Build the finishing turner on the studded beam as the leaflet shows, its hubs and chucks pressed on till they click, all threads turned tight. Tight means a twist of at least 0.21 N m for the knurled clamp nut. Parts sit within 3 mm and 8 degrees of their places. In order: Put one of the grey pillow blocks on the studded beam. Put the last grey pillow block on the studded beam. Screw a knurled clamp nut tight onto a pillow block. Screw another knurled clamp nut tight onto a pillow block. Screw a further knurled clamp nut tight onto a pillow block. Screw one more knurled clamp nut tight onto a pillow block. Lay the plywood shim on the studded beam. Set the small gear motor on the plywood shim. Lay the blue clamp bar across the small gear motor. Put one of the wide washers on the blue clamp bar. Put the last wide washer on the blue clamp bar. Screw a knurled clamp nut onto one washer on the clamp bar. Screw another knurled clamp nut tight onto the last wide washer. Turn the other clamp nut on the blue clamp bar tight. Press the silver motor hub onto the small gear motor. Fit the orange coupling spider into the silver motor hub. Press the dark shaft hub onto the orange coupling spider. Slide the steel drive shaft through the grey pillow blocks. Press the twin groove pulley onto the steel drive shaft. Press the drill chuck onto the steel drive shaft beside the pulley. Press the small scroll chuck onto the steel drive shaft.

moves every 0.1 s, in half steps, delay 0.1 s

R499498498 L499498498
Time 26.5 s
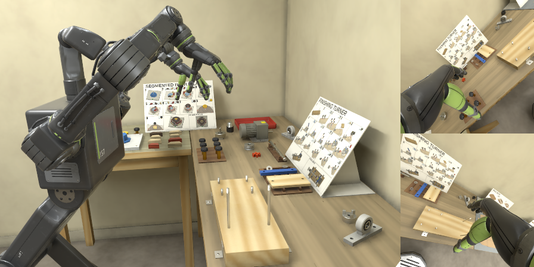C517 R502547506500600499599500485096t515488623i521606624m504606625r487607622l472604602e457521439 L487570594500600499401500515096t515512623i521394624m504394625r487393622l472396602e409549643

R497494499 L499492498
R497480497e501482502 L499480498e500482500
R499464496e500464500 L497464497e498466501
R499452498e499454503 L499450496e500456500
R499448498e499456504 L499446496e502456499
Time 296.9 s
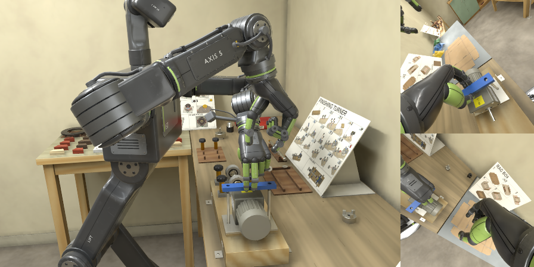C517 R528561421467594496594533509026t515518624i515575626m507544574r490540566l478539560e461532382 L526604463500600499494501600019t515471624i524437625m506437625r490458556l478458551e548557560

L499508503
L499508503
L499508503
L499508503
L499506503
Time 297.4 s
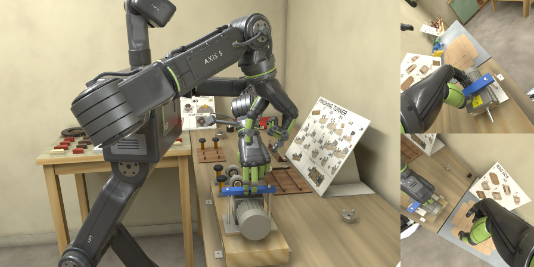C517 R528561421467594496594533509026t515518624i515575626m507544574r490540566l478539560e461532382 L526607463500600499494501600019t515471624i524437625m506437625r490458556l478458551e548558560

L497506503
L497506503
L499504503
hold
hold
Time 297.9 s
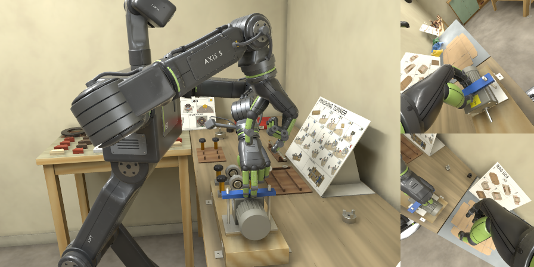C517 R528561421467594496594533509026t515518624i515575626m507544574r490540566l478539560e461532382 L526609463500600499494501600019t515471624i524437625m506437625r490458556l478458551e548560560

Lt501487497i499507499m500506498
Lt500496499i500502499m500502499
Lt500501500i500499500m500499500
Lt500503500i500497500m500497500
Lt500505500i500495500m500495500
Lt500511500i500489500m500488500r500500503l501502503
Lt500512500m500491500r500501504l500501503
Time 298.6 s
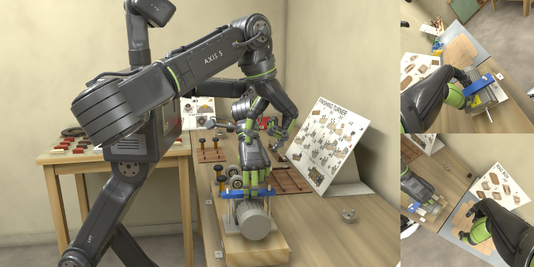C517 R528561421467594496594533509026t515518624i515575626m507544574r490540566l478539560e461532382 L526609463500600499494501600028t515475624i524432625m507432625r490458556l478458551e548560560

Lt500510500r500502507l500501504
Lt499506500l500501502
Lt499500500r500501505l501502504
Lt500497500r500500502
Lt500496500r500500502l501501503
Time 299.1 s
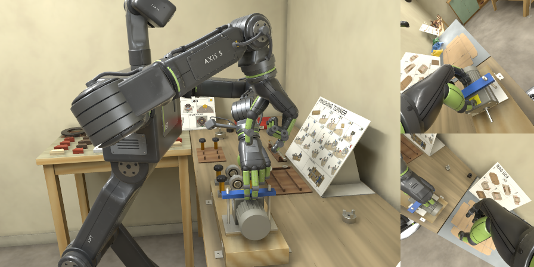C517 R528561422467594496594533509026t515518624i515575626m507544574r490540566l478539560e461532382 L526609463500600500494500600045t515485624i524424625m507425625r490460565l479461558e548560560

hold
Lt500497500
hold
L499496503
L499490503
L499474503
L497460503
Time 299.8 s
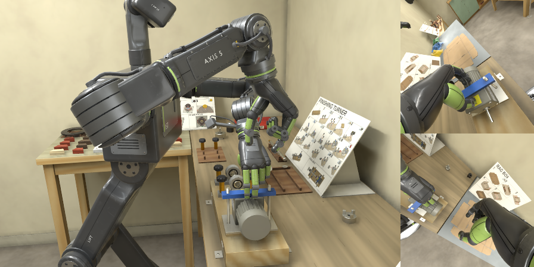C517 R528561421467594496594533509026t515518624i515575626m507544574r490540566l478539560e461532382 L526608463500600500494501600042t515482624i524424625m507425625r490460566l479461559e548559560

L497462503
L497470503
L498482501
hold
L499498503
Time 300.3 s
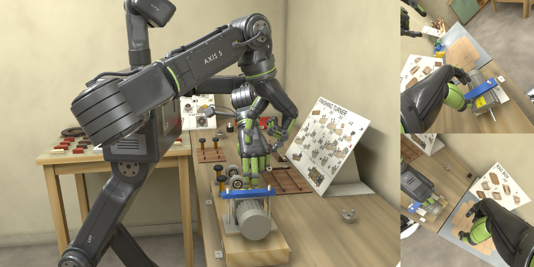C517 R528561421467594496594533509026t515518624i515575626m507544574r490540566l478539560e461532382 L525600463500600499494501600042t515481624i524424625m507425625r490460566l479461559e548555560

hold
Li499500500
Lt500503501i499496501m499504498
Lt500513502i497486502m498517488
Lt500523501i495477500m499530468
Lt500525498i494477497m500525459
Lt500517496i494485496m501513468
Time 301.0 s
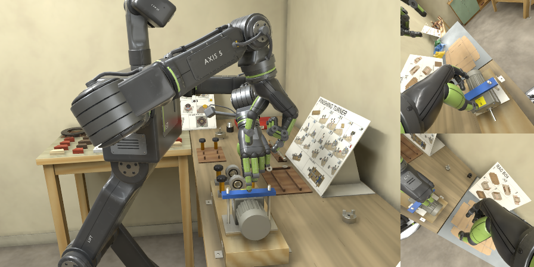C517 R528561421467594496594533509026t515518624i515575626m507544574r490540566l478539560e461532382 L526600463500600499494501600061t515504625i519401626m505454593r490460566l479461559e548555560

Lt500508498m501502482
Lm501500492
hold
hold
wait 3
Le502478499
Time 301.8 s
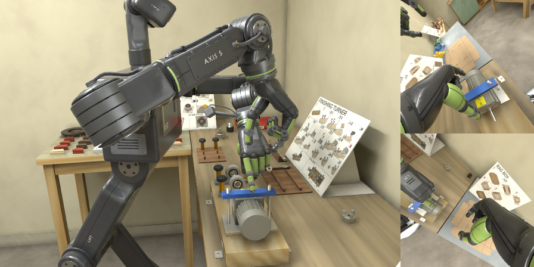C517 R528561421467594496594533509026t515518624i515575626m507544574r490540566l478539560e461532382 L526600463500600499494501600071t515512623i515394623m506457575r490460566l479461559e548555560

Le500442500
Le496422495
Le491414492
Le486412488
Le480416483
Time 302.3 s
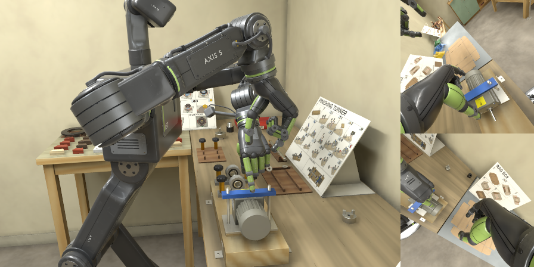C517 R528561422467594496594533509026t515518624i515575626m507544574r490540566l478539560e461532382 L525600463500600499494501600071t515512623i515394623m506457575r490460566l479461559e547539559

Le473414479
L499496504e467418475
Le461424470
Le458428465
Le452434461
